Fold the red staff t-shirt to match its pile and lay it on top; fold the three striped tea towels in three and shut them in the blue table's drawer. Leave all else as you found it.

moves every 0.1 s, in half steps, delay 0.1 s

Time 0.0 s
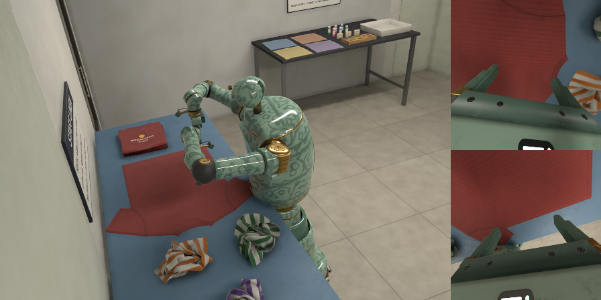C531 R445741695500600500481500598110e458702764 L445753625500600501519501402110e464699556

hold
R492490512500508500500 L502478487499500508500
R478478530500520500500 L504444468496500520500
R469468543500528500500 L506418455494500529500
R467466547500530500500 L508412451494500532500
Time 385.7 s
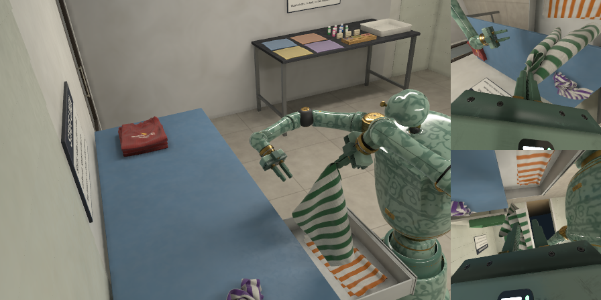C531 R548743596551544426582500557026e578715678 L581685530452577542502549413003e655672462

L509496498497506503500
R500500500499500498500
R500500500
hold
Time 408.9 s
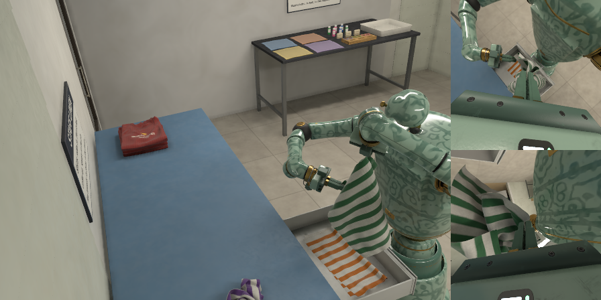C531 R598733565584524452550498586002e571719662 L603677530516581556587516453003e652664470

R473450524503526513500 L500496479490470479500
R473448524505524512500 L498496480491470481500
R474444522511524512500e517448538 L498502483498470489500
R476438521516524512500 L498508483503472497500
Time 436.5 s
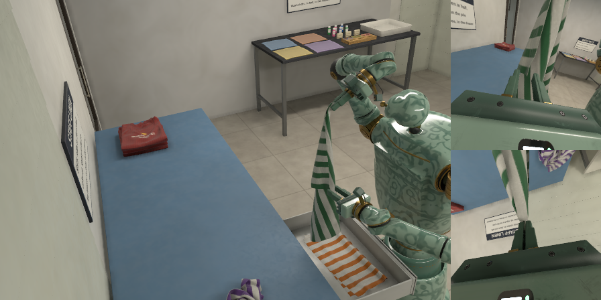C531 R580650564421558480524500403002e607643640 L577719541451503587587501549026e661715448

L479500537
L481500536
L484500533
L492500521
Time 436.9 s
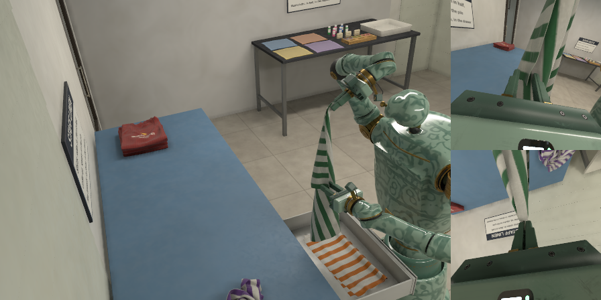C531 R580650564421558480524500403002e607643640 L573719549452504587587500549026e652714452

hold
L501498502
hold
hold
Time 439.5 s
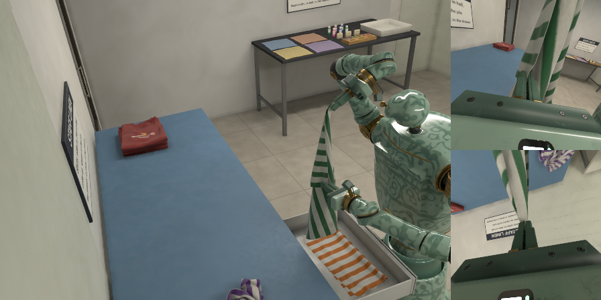C531 R580650564421558480524500403002e607643640 L572719552451503587587500549002e650715453

hold
hold
L501500502
hold
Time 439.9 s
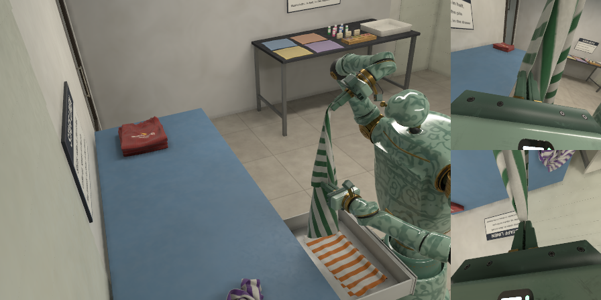C531 R580650564421558480524500403002e607643640 L572719552451503587587500549002e650715453

hold
hold
hold
hold
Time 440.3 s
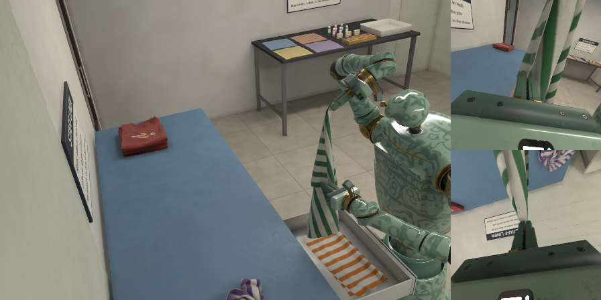C531 R580650564421558480524500403002e607643640 L572719552451503587587500549002e650715453

hold
hold
hold
hold
hold
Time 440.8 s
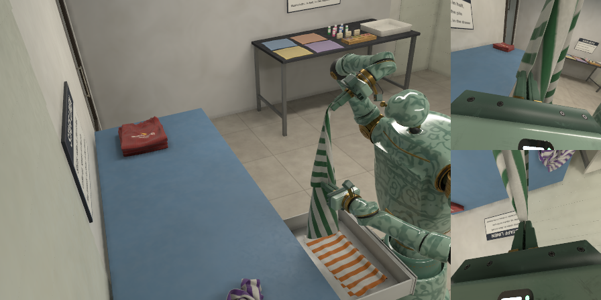C531 R580650564421558480524500403002e607643640 L572719552451503587587500549002e650715453

hold
hold
hold
hold
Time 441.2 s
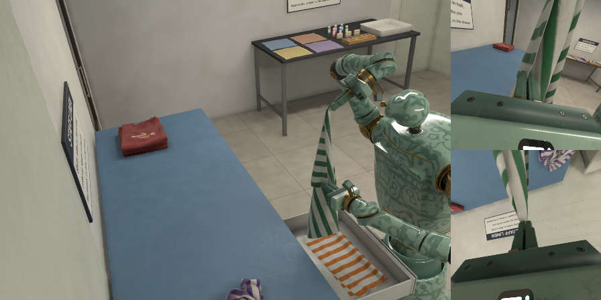C531 R579650564421558480524500403002e607643640 L572719552451503587587500549002e650715453

hold
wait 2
R500502506500488500500 L511488488495502497500
R498504510502474499500 L519480476488504495500
R496504514503466497500 L522474470483504493500
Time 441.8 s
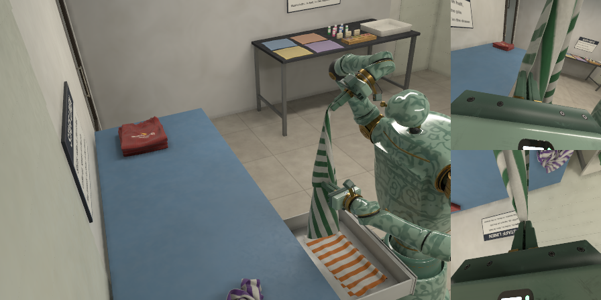C531 R579650564422558476530500405002e606644641 L573718550452506588588500548002e650713452

R496504514503466497500 L522476473485504492500
R498504513503466497500 L520474472485504492500
R498504513502466496500 L520474469485504492500e533436498
R499504514502466496500 L520474469485504492500e532440504
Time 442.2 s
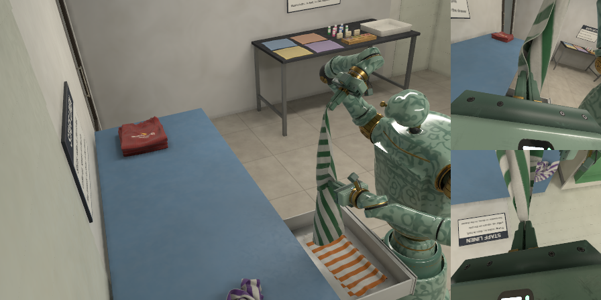C531 R579651567432560458553501415002e598650650 L578713544455518588589500546002e657699450

R499506514502466496500 L520476472486504493500e532448504
R499506514503466497500 L520476472486504493500e532456504
R499504514502466499500 L522474470483504493500e532462504
R499504514502466499500 L522474470483504493500e528468505
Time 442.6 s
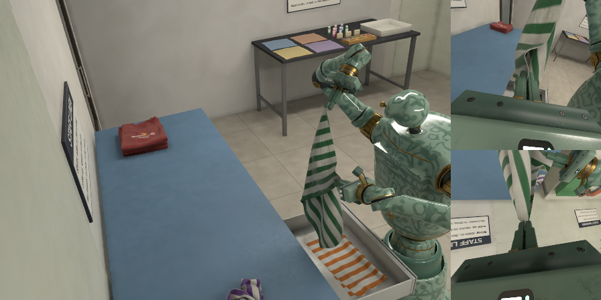C531 R578652570445562444572501431002e592657657 L582707537459529586590500543002e665688451

R499504514502466496500 L520476472485504492500e525472505
R499504514502466496500 L520476472486504493500e525474505
R500506516503466497500 L522474470486504493500e522480504
R502516517506468498500 L521470476483504493500e517484504
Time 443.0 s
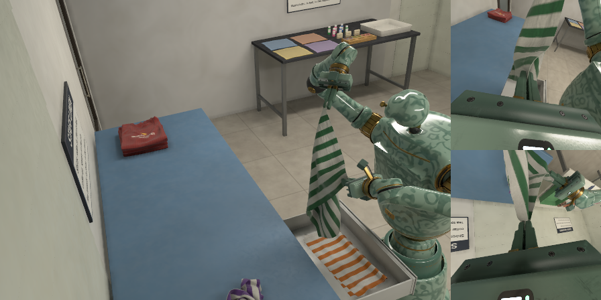C531 R578653573462564433587500451002e587665662 L586702531463540584591500541002e670682452

R500526516511470498500 L518468481481504493500e505484506
R499530514513470499500 L517468486479504492500e499482508
R500530516513470499500 L518468487479502492500e497484508
R500532516511470498500 L519468486481502493500e495484510
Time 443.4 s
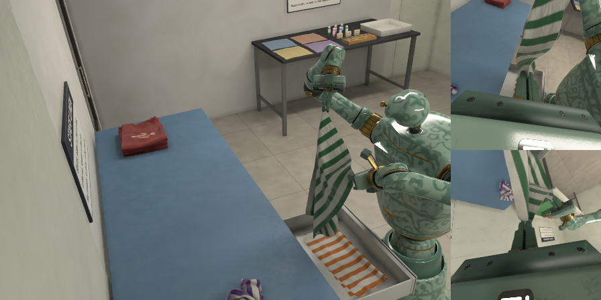C531 R578659576478569431596502472002e584670665 L590696527467553578592500538002e673679453

R500532518513470499500 L519466486481504493500e495482510
R500532518513470499500 L519468486481504493500e491482511
R499530517513470499500 L518468484479504492500e486482512
R499532517513470499500 L518468484481504490500e486482512
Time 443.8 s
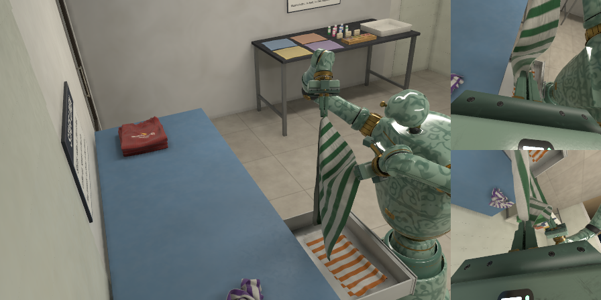C531 R578666580493575434600503494002e582674666 L594689524472565570593501537002e672675455

R500532518513470499500 L518466484482504492500e485482513
R500530518514470498500 L519466486481504493500e486482515
R500530518513470499500 L519466486479504492500e485480516
R500530518513470499500 L518466484479504492500e483478517
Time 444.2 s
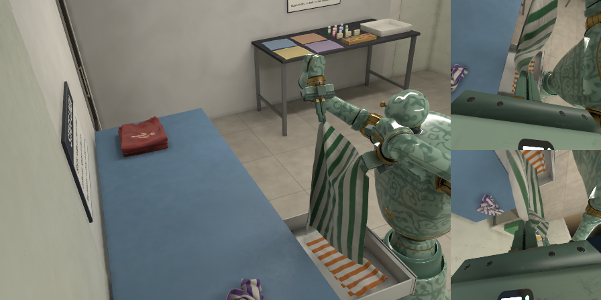C531 R577672583508581442599502516002e581677667 L598682520478576561594500534002e669672457

R500528518511472498500 L517468486482504492500
R499518511507482499500 L512480492489502496500
hold
hold
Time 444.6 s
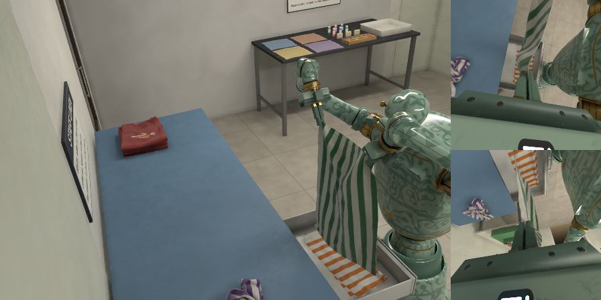C531 R577677586517584449595500532002e580678667 L601677518482583553595500532002e667667461

hold
hold
hold
hold
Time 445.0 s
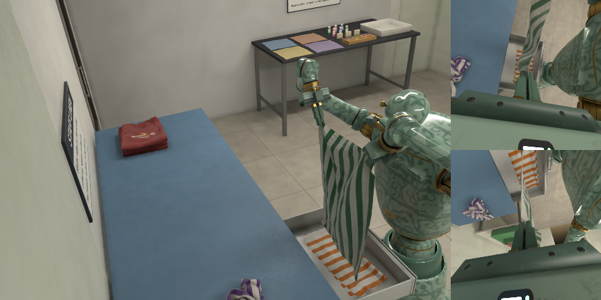C531 R577677586517584449595500532002e580678667 L601677518482583553595500532002e667667461

hold
hold
hold
hold
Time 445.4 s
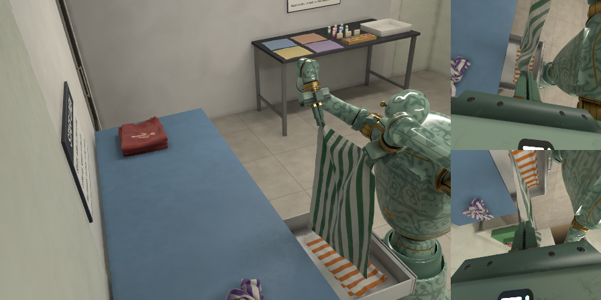C531 R577677586517584449595500532002e580678666 L601677518482583553595500532002e667667461

hold
hold
hold
hold
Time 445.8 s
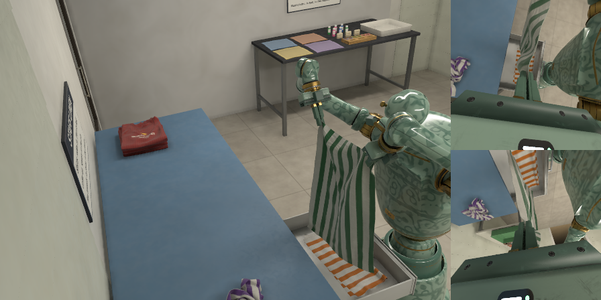C531 R577677586517584449595500532002e580678666 L601677518482583553595500532002e667667461

hold
hold
hold
hold
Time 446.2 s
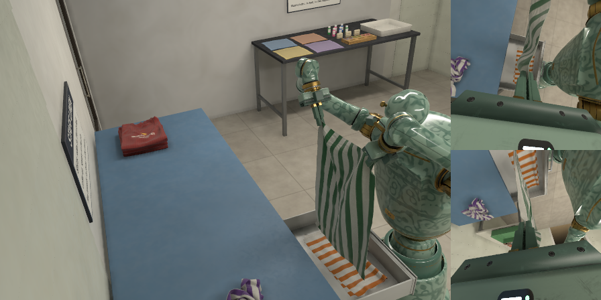C531 R577677586517584449595500532002e580678666 L601677518482583553595500532002e667667461

hold
hold
hold
hold
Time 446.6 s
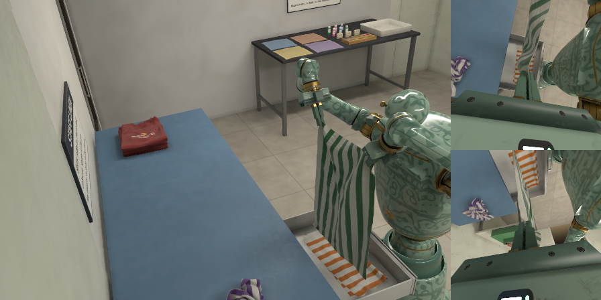C531 R577677586517584449595500532002e580678666 L601677518482583553595500532002e667667461

hold
B499500500
B491501500
L503498500 B476502500
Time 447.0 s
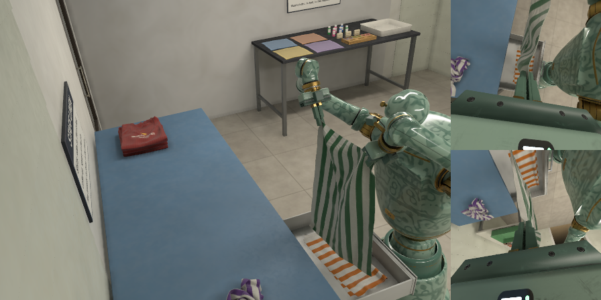C531 R577677586517584449595500532002e581678667 L601677518482583553595500532002e667667461

B460502501
B450503501
B447503501
B451503501
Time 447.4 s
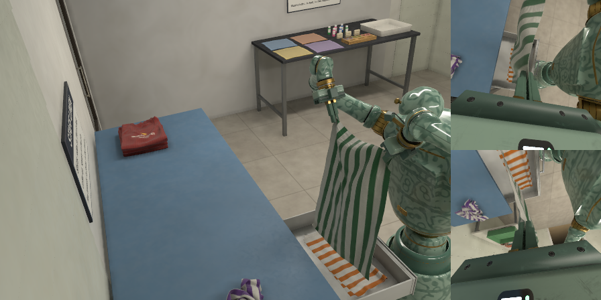C531 R594677591517584449595500532002e594678670 L618677522482583553595500533002e681667465

B461503501
B477502500
hold
hold
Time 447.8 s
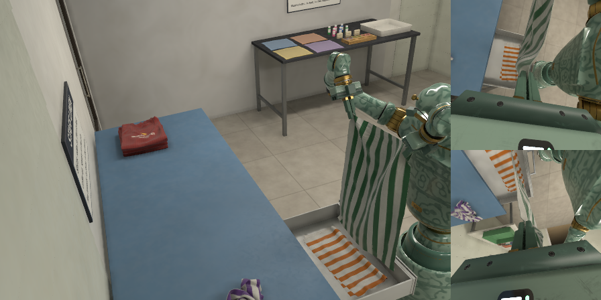C531 R609677594517585449595501532002e611678674 L633677526481583553594500533002e698667469

hold
hold
hold
hold
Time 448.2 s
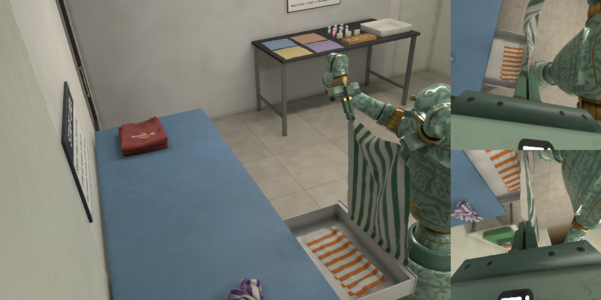C531 R607677594517584449595500532002e610678674 L631677525482583553595500533002e697667469

hold
hold
hold
hold
